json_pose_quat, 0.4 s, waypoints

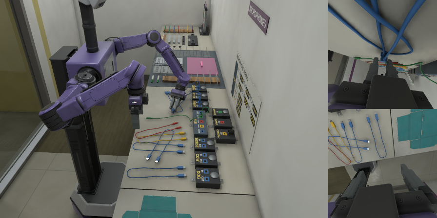R 346 -429 330, 0 0 -100, 0 -100 0, 94. L 481 128 34, -30 -71 -64, 92 -39 0, 23. Base. Camera 508 -1311 951, -5 84 -54, 100 6 0
{"right": {"position": [0.346, -0.429, 0.330], "rotation": [0.000, 1.000, 0.000, 0.001], "gripper": 0.094}, "left": {"position": [0.481, 0.128, 0.034], "rotation": [0.236, 0.755, 0.500, -0.353], "gripper": 0.023}, "base": [0.000, 0.000, 0.000]}

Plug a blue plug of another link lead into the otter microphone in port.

{"left": {"position": [0.483, 0.134, 0.031], "rotation": [0.236, 0.755, 0.501, -0.351]}}
